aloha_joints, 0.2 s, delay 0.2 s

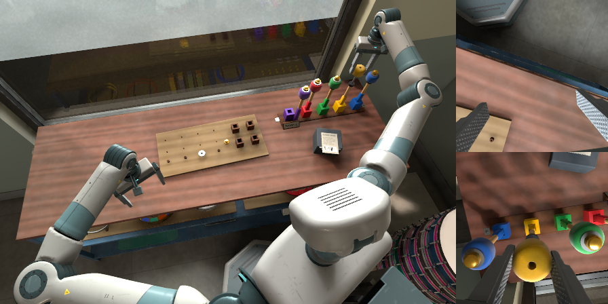R joints 77 81 -61 58 -101 102 -160, 453 -832 286, 0 0 -100, 71 71 0, 50. L joints 91 46 -86 110 -88 94 -116, 570 234 253, 0 0 -100, 0 100 0, 128. Torso joints 749. Base. Camera 99 210 1176, 39 -30 -87, -62 -78 -1
[1.580, 0.799, -1.502, 1.923, -1.540, 1.639, -2.016, 1.00, 1.346, 1.418, -1.060, 1.006, -1.761, 1.788, -2.796, 0.39, 0.749, 0.000, 0.000, 0.000]

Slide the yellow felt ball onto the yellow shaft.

[1.580, 0.799, -1.502, 1.923, -1.540, 1.639, -2.016, 1.00, 1.266, 1.433, -1.082, 1.023, -1.706, 1.701, -2.784, 0.36, 0.749, 0.000, 0.000, 0.000]
